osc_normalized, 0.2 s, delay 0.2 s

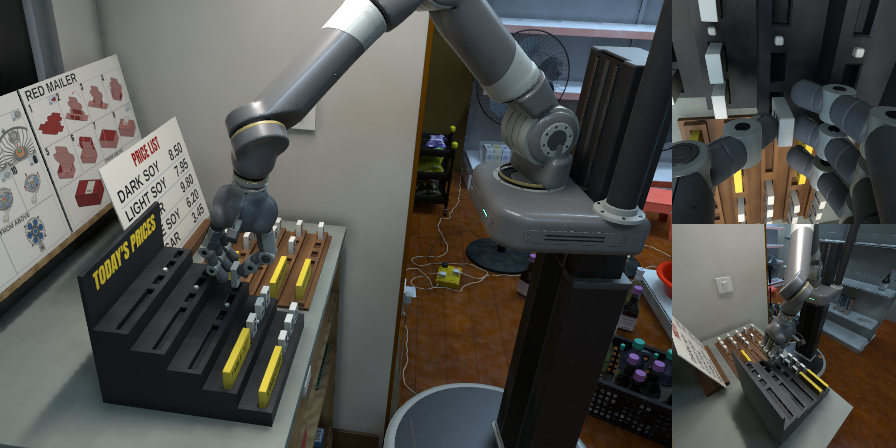R 647 211 994, 19 -15 -97, 97 -12 20, 9, tips 0 -17 176, 30 14 178, 0 16 178, -30 14 178. Base. Camera 478 1088 1541, -1 -89 -46, -100 -1 4

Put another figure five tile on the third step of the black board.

[0.000, 0.006, -0.035, 0.013, 0.001, 0.014, 1.00, 0.000, 0.000, 0.000, 0.000, 0.000, 0.000, 0.000, 0.000, 0.000, 0.000, 0.000, 0.000, 0.000, 0.000, 0.000]
